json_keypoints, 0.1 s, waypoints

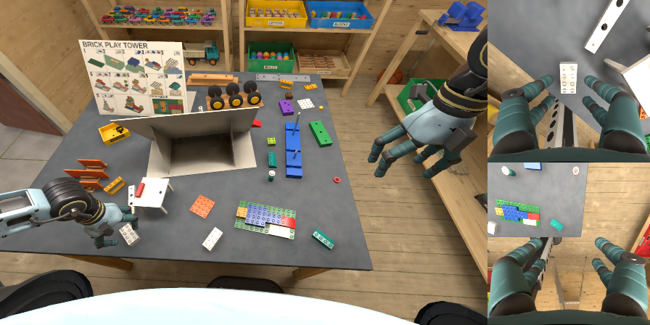R 364 -288 1133, -11 -1 -99, 4 -100 1, 75, tips 18 -46 131, 19 46 131, -19 45 131, -19 -46 131. L 264 375 864, 0 0 -100, 76 -66 0, 44, tips 18 30 131, 19 -30 131, -19 -31 131, -19 30 131. Base. Head 4 56. Camera 123 5 1467, 56 4 -83, 7 -100 0
{"right": {"points": [377.3, -286.8, 1251.9, 361.8, -240.9, 1132.3, 365.7, -335.9, 1133.2], "thumb": [18.4, -45.7, 130.9], "index": [18.6, 45.7, 131.3], "middle": [-18.6, 45.5, 131.4], "ring": [-18.6, -45.8, 131.2]}, "left": {"points": [264.6, 374.8, 984.4, 288.5, 353.7, 864.4, 240.2, 395.6, 864.4], "thumb": [18.3, 30.0, 131.2], "index": [18.6, -30.2, 131.3], "middle": [-18.6, -30.6, 131.3], "ring": [-18.6, 30.1, 131.4]}, "base": [0.0, 0.0, 0.000], "head": [0.072, 0.978]}

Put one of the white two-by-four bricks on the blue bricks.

{"right": {"points": [377.8, -285.9, 1251.8, 361.7, -240.7, 1132.0, 366.3, -335.8, 1133.3], "thumb": [18.4, -45.9, 130.9], "index": [18.6, 45.6, 131.0], "middle": [-18.6, 45.8, 131.3], "ring": [-18.6, -45.7, 131.2]}, "left": {"points": [264.0, 376.9, 952.5, 287.8, 355.8, 832.4, 239.6, 397.6, 832.5], "thumb": [18.3, 30.6, 131.2], "index": [18.6, -29.9, 131.3], "middle": [-18.6, -30.3, 131.3], "ring": [-18.6, 29.9, 131.4]}, "base": [0.1, 0.0, 0.000]}
